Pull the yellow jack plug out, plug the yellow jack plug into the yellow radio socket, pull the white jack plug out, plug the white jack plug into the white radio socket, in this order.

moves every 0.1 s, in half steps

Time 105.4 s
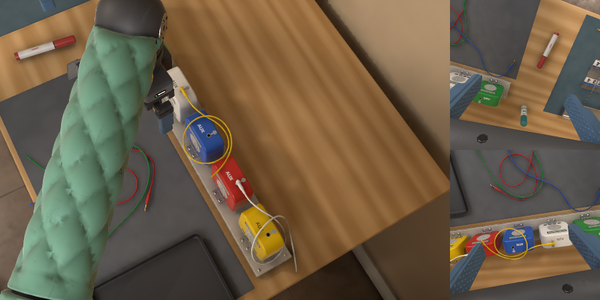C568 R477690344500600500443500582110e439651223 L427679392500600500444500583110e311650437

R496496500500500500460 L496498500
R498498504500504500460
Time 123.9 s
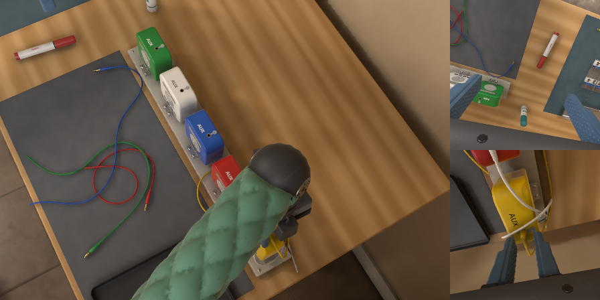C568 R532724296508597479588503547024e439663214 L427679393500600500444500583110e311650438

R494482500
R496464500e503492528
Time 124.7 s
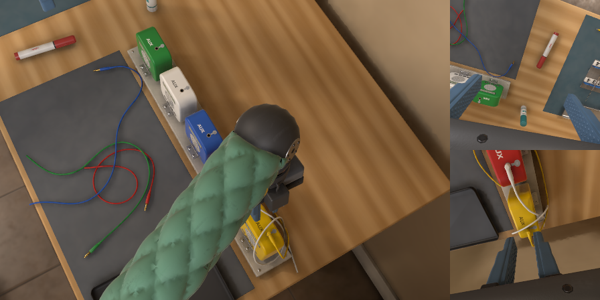C568 R526711306511597478588501547024e439657217 L427679393500600500444500583110e310649438

R452504580
R455514572500498498500e503516564
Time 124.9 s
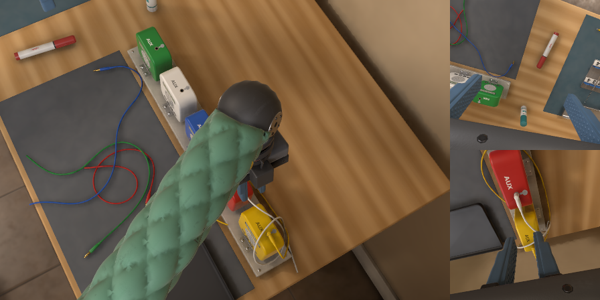C568 R521712315511597478588500547024e439657222 L427679393500600500444500583110e311649438

R466518552e501514554 Le516516491
R478520533500500498500e500514546
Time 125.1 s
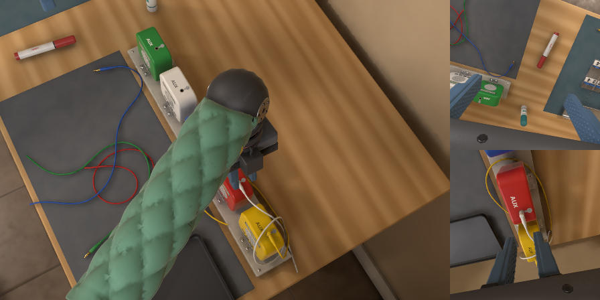C568 R518714319512597478588500548024e439658225 L427679392500600500444500583110e311649438

R485518519
R491506512 L498494500
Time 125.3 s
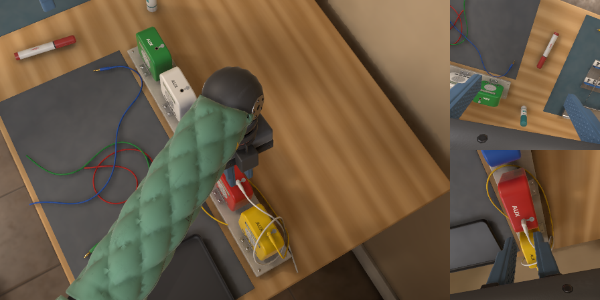C568 R517716321513597478588500547024e439658226 L427679393500600500444500583110e311650438

hold
hold
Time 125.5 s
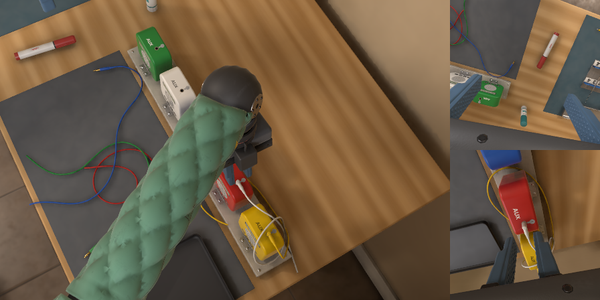C568 R517716321512597478588500547024e439659227 L427679393500600500443500582110e311650437

R496496500
hold
L496498500
hold
R498498498
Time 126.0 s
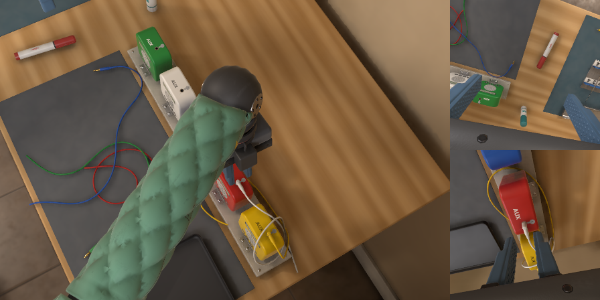C568 R517717321512597478588500547024e439659227 L427680393500600500444500583110e311650438

hold
hold
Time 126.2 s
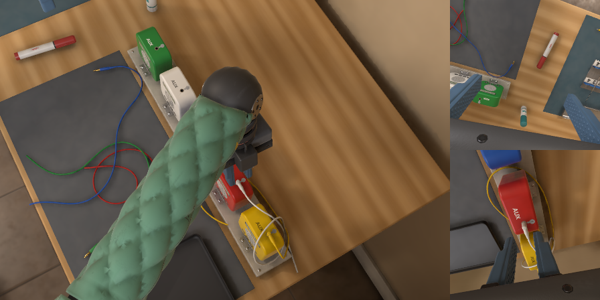C568 R517717321512597478588500547024e439659226 L427679392500600500444500583110e311650438

hold
R498508498500496500500
R500522496500494500500
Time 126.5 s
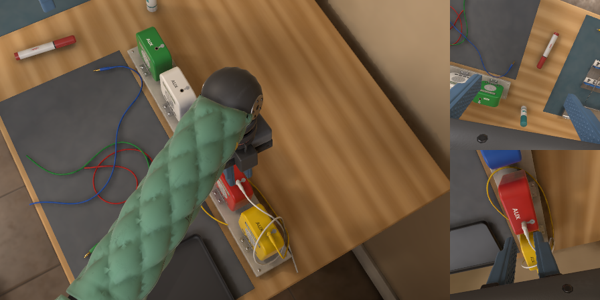C568 R517717321513597478588500548024e439659226 L427679392500600500444500583110e311650438

R502528494
R502526494500498500500
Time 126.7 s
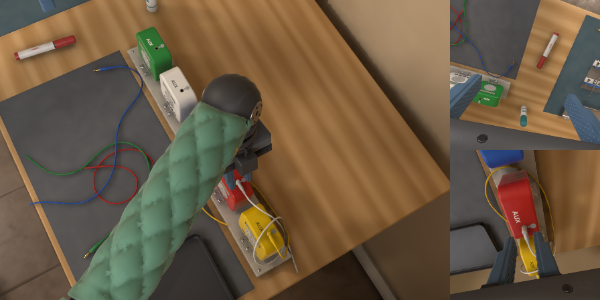C568 R517721320513597478587500550024e439661226 L427679392500600500444500583110e311650438

R500518496
R498512496
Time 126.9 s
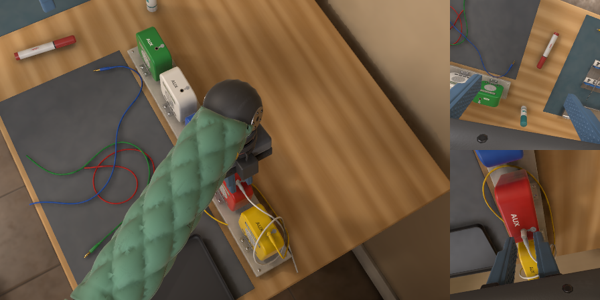C568 R518724320513597478587500550024e439662226 L427680392500600500444500583110e311650438

R498502498
hold
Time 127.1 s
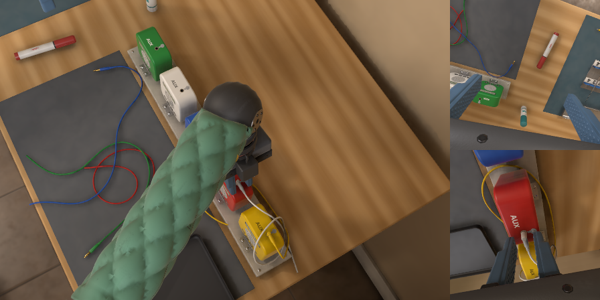C568 R518725320513597478587500550024e439663225 L427679393500600500444500583110e311650438

hold
R496496500500500500476
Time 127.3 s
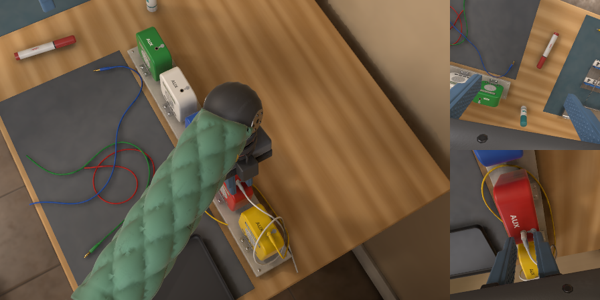C568 R518725320513597478587500550024e439663226 L427679393500600500444500583110e311650438

hold
hold
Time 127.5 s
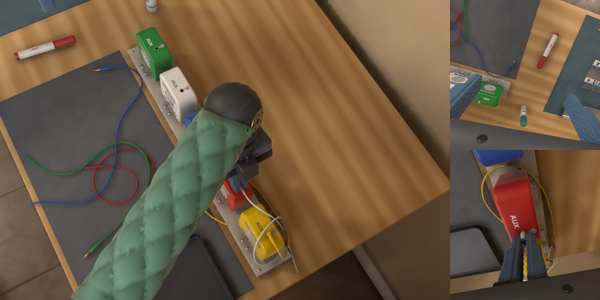C568 R518725320513597478587500550006e439663226 L427679393500600500444500583110e311650438

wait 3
R496490500
R496482500
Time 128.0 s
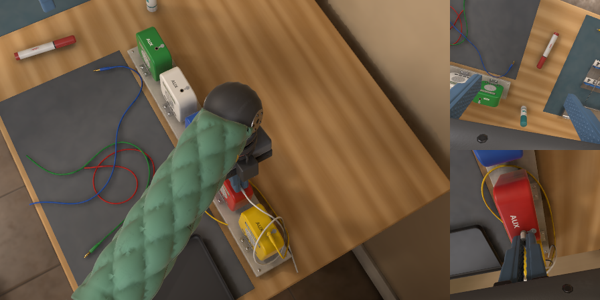C568 R518725320513597478587500550006e439663225 L427680393500600500444500583110e311650438

R496474500
R496468500
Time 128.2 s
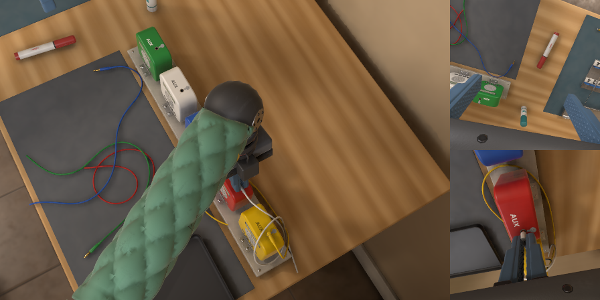C568 R518723320512597478587500550006e439662225 L427680393500600500444500583110e311650438

R496464500
R498470500
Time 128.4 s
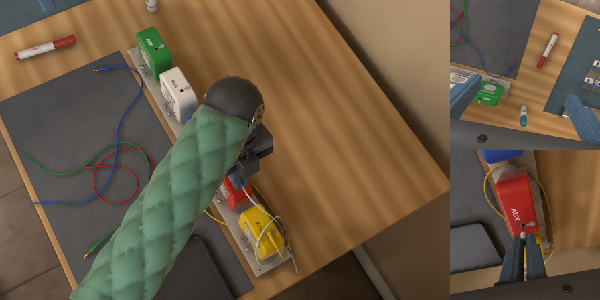C568 R518720320513597478587500550006e439661225 L427679392500600500444500583110e311650438

R498478500
R498486500
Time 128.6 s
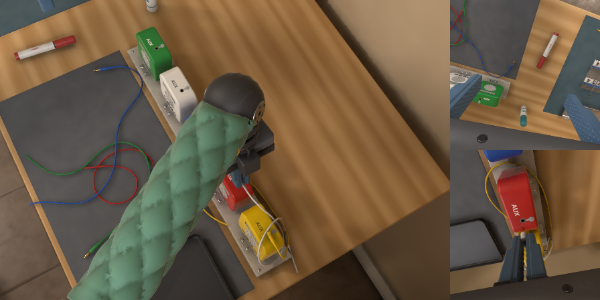C568 R518717320513597478587500550006e439660225 L427679392500600500444500583110e311650438

R498490500
hold
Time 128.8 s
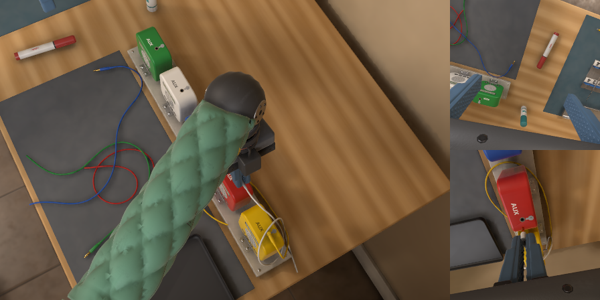C568 R518717320513597478587500550006e439660225 L427680393500600500444500583110e311650438

hold
hold
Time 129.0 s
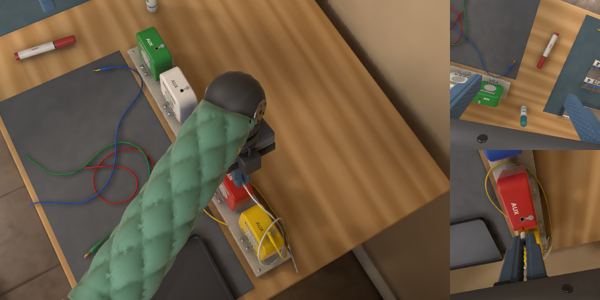C568 R518717320513597478587500550006e439660225 L427679393500600500444500583110e311650438

hold
R492482506e500496534 Le514506491
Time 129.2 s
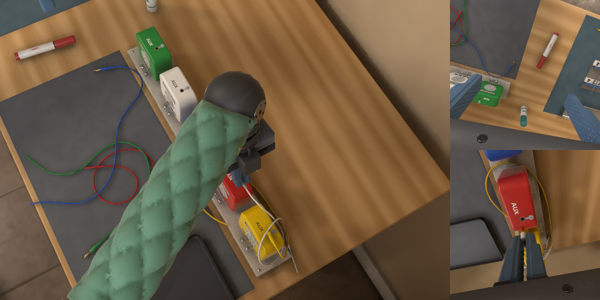C568 R518717320513597478587500550006e439660225 L427679393500600500444500583110e311650438

R489468517
R478448535
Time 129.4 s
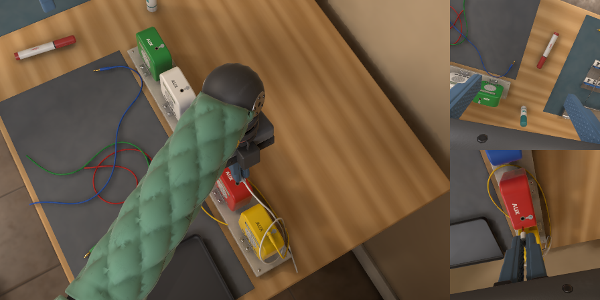C568 R517713322513597478587500550006e439658226 L427680393500600500443500583110e311650438

R467446554
R453456574
